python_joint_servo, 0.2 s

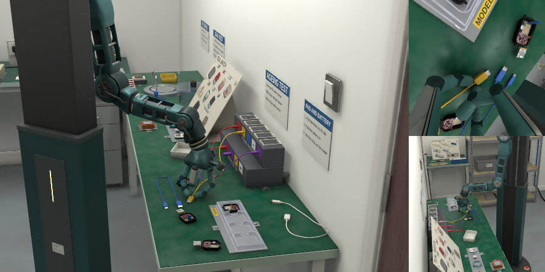R joints 81 1 79 6 -54 141, 91 -321 12, -33 7 -94, -62 73 28, 19, tips 0 -17 143, -18 -11 98, -13 8 148. Torso joints 836. Base. Camera -1229 -1052 775, 83 43 -35, 46 -89 1
arm.servo_j([1.417, 0.010, 1.381, 0.100, -0.946, 2.453])
arm.gripper.move(0.019)
arm.move_thumb(0.000, -0.017, 0.143)
arm.move_index(-0.018, -0.011, 0.098)
arm.move_middle(-0.013, 0.008, 0.148)
torso.move(0.836)
base.move(0.000, 0.000, 0.000)

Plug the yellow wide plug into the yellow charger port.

arm.servo_j([1.414, 0.011, 1.365, 0.100, -0.932, 2.455])
arm.gripper.move(0.029)
arm.move_thumb(0.000, -0.018, 0.146)
arm.move_index(-0.019, -0.011, 0.099)
arm.move_middle(-0.025, 0.015, 0.150)
